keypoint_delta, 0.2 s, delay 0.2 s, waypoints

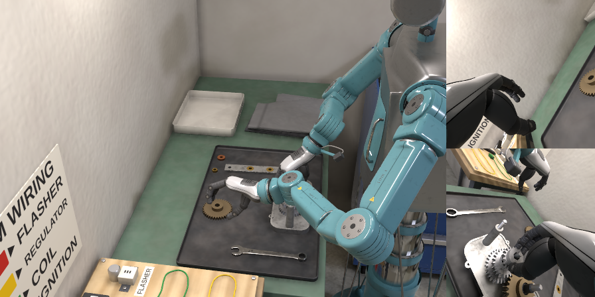R 180 990 1256, -1 100 -1, -98 -1 -21, 26, tips 15 25 124, 23 66 125, 6 66 125. L -30 935 1114, -58 82 1, 74 53 -42, 52, tips 15 -13 124, 24 -80 125, 7 -80 125. Base. Camera 1089, -1 56 83, 100 3 0

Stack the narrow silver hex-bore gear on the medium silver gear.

R500508501485501494515501501t503523493i498488496m500491497 L500499500504503498497498502t500500501m500499500 B500500500
